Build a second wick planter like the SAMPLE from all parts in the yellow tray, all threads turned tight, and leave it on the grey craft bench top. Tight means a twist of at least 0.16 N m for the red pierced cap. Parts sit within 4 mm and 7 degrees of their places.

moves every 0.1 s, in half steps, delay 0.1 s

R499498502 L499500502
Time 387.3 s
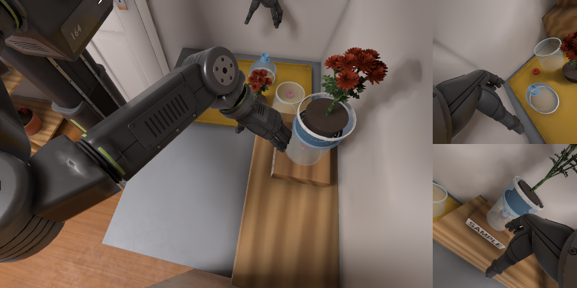C563 R520608309500600500597500476081t513490603i518589604m503590605r489590602l476588586e445553260 L533620419500600500403500524081t513510603i518411604m503411605r489410602l476412586e487520387

B498499496
B494495484
B489490469
L493494496 B483486454
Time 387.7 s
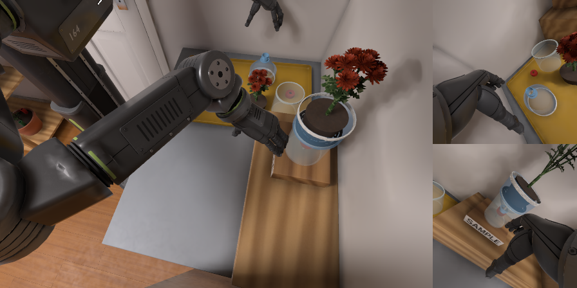C563 R517608305500600500596500473081t513490603i518589604m503590605r489590602l476588586e441553259 L533621415499600500404499527081t513510603i518411604m503411605r489410602l476412586e486520384

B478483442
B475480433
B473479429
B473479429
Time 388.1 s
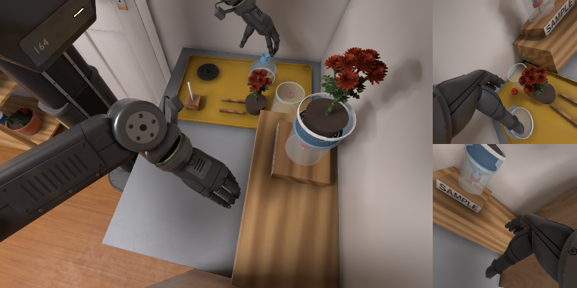C563 R490608279500600500590500456081t513490603i518589604m503590605r489590602l476588586e411553249 L525620385500600500410500544081t513510603i518411604m503411605r489410602l476412586e475520365

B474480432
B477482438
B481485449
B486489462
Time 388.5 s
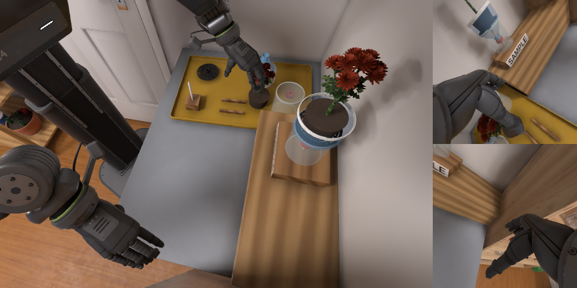C563 R456608258500600500580500440081t513490603i518589604m503590605r489590602l476588586e372553243 L511620355500600500420500560081t513510603i518411604m503411605r489410602l476412586e458520345

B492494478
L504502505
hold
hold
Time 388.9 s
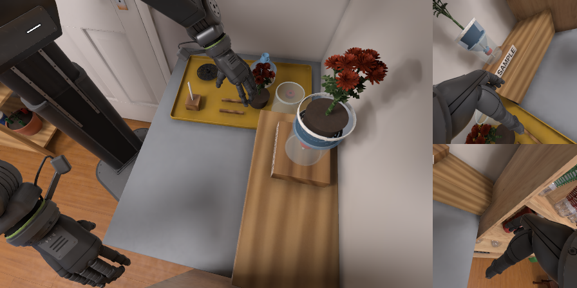C563 R446608254500600500576500435081t513490603i518589604m503590605r489590602l476588586e357553244 L506620347500600500424500565081t513510603i518411604m503411605r489410602l476412586e452520338

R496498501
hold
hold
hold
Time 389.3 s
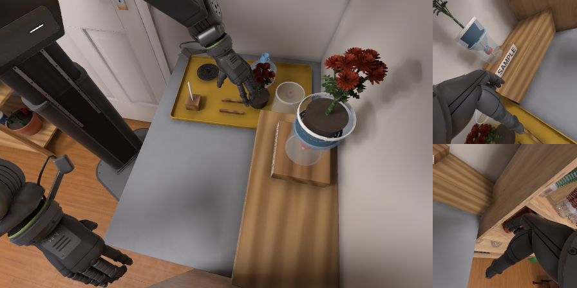C563 R447608254500600500576500435081t513490603i518589604m503590605r489590602l476588586e357553244 L507620347500600500424500565081t513510603i518411604m503411605r489410602l476412586e451520338

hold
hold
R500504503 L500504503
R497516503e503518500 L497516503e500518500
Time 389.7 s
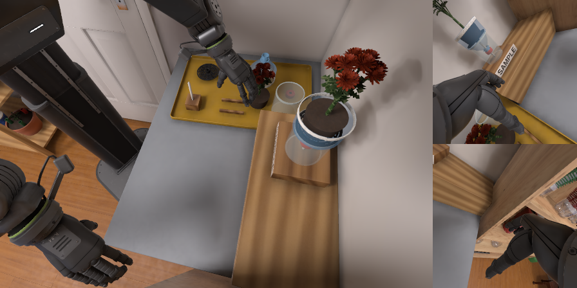C563 R447608254500600500576500435081t513490603i518589604m503590605r489590602l476588586e357553244 L507620347500600500424500565081t513510603i518411604m503411605r489410602l476412586e451520338

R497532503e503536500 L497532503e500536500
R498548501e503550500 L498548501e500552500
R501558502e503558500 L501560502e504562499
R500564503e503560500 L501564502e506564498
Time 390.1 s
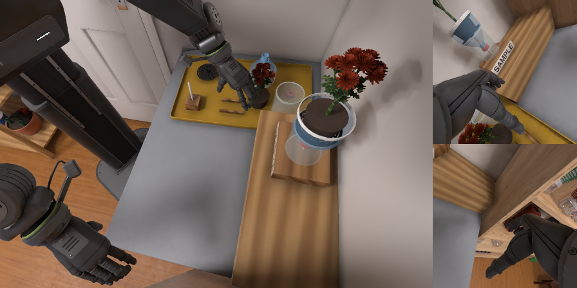C563 R446615254500600500576500435081t513490603i518589604m503590605r489590602l476588586e357558244 L506627347500600500424500565081t513510603i518411604m503411605r489410602l476412586e451525338

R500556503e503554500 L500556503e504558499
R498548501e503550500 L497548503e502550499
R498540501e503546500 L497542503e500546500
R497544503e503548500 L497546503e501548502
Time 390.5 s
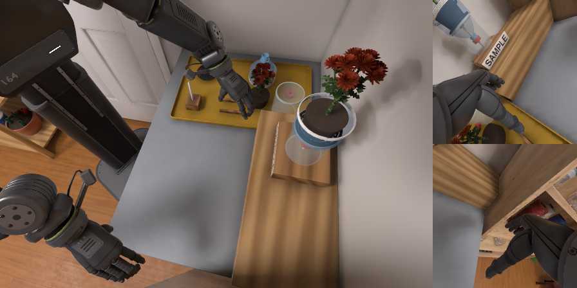C563 R447625254500600500576500435081t513490603i518589604m503590605r489590602l476588586e357568244 L507637347500600500424500565081t513510603i518411604m503411605r489410602l476412586e452536338

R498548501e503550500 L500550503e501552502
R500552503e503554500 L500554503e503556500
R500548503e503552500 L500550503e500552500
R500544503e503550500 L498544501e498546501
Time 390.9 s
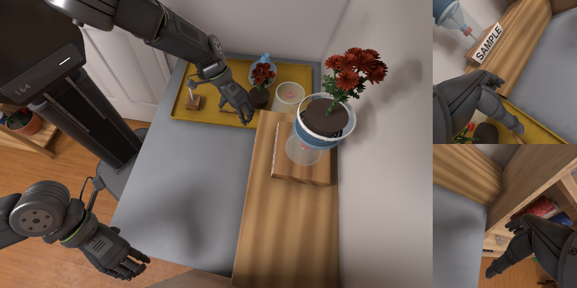C563 R447634254500600500576500435081t513490603i518589604m503590605r489590602l476588586e357577244 L507646348500600500424500565081t513510603i518411604m503411605r489410602l476412586e452544338

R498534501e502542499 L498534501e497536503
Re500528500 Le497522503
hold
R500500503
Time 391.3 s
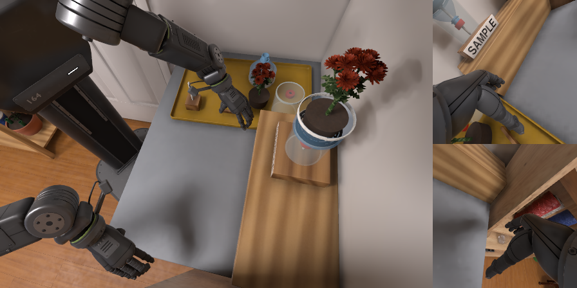C563 R446639254500600500576500435081t513490603i518589604m503590605r489590602l476588586e357585244 L506651347500600500424500565081t513510603i518411604m503411605r489410602l476412586e451551338

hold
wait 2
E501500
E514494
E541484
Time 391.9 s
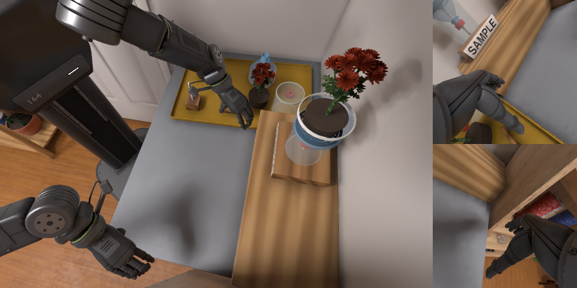C563 R447640254500600500576500435081t513490603i518589604m503590605r489590602l476588586e357585244 L507651347500600500424500565081t513510603i518411604m503411605r489410602l476412586e451551338

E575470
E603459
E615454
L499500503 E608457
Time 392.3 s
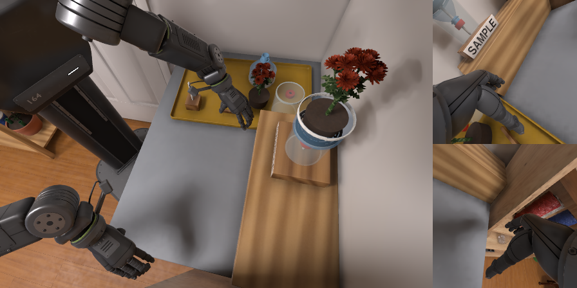C563 R447640254500600500576500435081t513490603i518589604m503590605r489590602l476588586e357585244 L507651347500600500424500565081t513510603i518411604m503411605r489410602l476412586e451551338

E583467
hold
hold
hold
